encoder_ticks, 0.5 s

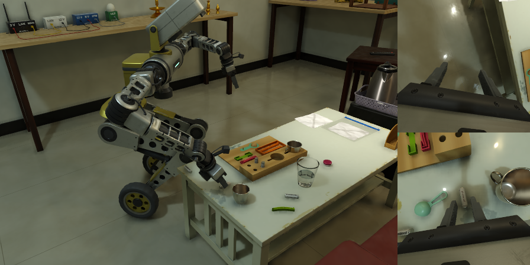R joints 6 93 -41 107 108 -31 -46, 367 -393 30, 35 35 -87, 70 -71 0, 32. L joints 61 91 -63 136 75 -75 -119, 356 329 173, 34 0 -94, 23 -97 8, 74. Torso joints 21. Base. Camera 491 -1382 780, -18 86 -47, 98 19 -3
2116,3106,1576,3263,3272,1697,1528,32,2745,3080,1334,3593,2896,1198,697,74,21,0,0,2048

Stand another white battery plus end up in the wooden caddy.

2109,3084,1572,3249,3255,1704,1526,8,2745,3080,1334,3593,2896,1198,697,74,21,0,0,2048
